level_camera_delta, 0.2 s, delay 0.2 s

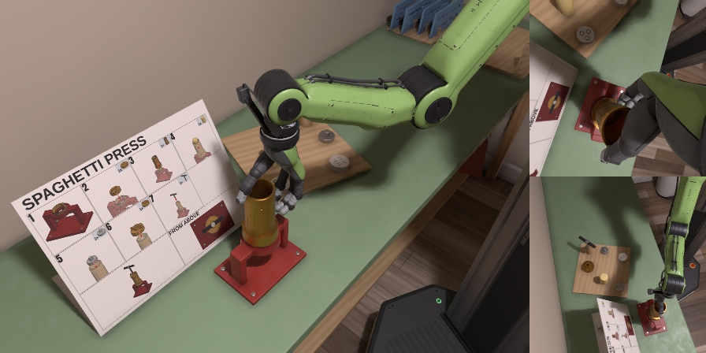R -14 593 570, -50 80 -32, 68 60 42, 78, tips 13 2 124, 20 97 127, 2 93 125, -12 94 122. Base. Camera 796, 0 68 73, 100 1 0

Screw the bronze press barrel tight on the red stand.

R500500499500500501517t503490499i501508497m501508500r500508500 B500500500
